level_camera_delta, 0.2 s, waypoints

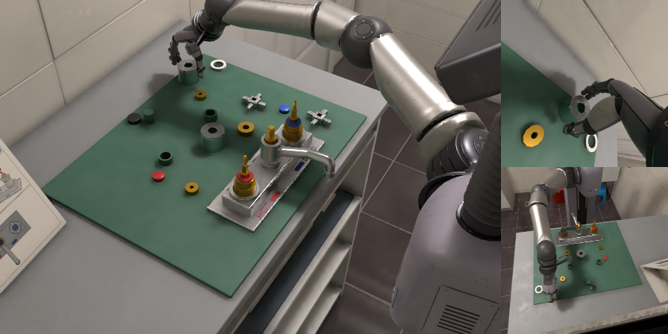R -126 770 1073, 0 100 0, -74 0 67, 62, tips 13 2 105, 19 77 106, 5 77 106, -9 34 55. Camera 815, 1 71 70, 100 -1 0

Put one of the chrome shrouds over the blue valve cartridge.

R500503500500500500501t499500500i500501500m500500500r500500499
